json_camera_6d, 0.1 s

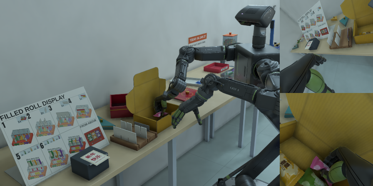R 119 116 1741, -2 92 38, -76 -26 59, 10, tips 18 34 124, 21 61 126, 4 58 127, -12 60 122, -27 63 110. L 213 137 1344, 5 94 35, 100 -5 -1, 96, tips 15 12 123, 21 -106 124, 4 -106 125, -13 -107 122, -28 -104 102. Base. Camera 740, -5 -94 -34
{"right": {"position": [0.119, 0.116, 1.741], "rotation": [-0.647, 0.279, -0.710, -0.763, -0.263, 0.591], "gripper": 0.010, "thumb": [0.018, 0.034, 0.124], "index": [0.021, 0.061, 0.126], "middle": [0.004, 0.058, 0.127], "ring": [-0.012, 0.060, 0.122], "little": [-0.027, 0.063, 0.110]}, "left": {"position": [0.213, 0.137, 1.344], "rotation": [-0.006, -0.346, 0.938, 0.999, -0.047, -0.011], "gripper": 0.096, "thumb": [0.015, 0.012, 0.123], "index": [0.021, -0.106, 0.124], "middle": [0.004, -0.106, 0.125], "ring": [-0.013, -0.107, 0.122], "little": [-0.028, -0.104, 0.102]}, "base": [0.000, 0.000, 0.000]}

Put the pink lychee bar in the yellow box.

{"right": {"position": [0.119, 0.127, 1.744], "rotation": [-0.646, 0.278, -0.711, -0.763, -0.264, 0.590], "gripper": 0.008, "thumb": [0.018, 0.036, 0.124], "index": [0.021, 0.059, 0.125], "middle": [0.004, 0.058, 0.127], "ring": [-0.012, 0.060, 0.122], "little": [-0.027, 0.063, 0.110]}, "left": {"position": [0.214, 0.137, 1.344], "rotation": [-0.006, -0.345, 0.938, 0.999, -0.047, -0.011], "gripper": 0.096, "thumb": [0.015, 0.012, 0.123], "index": [0.021, -0.106, 0.124], "middle": [0.004, -0.106, 0.125], "ring": [-0.013, -0.107, 0.122], "little": [-0.028, -0.104, 0.102]}, "base": [0.000, 0.000, 0.000]}
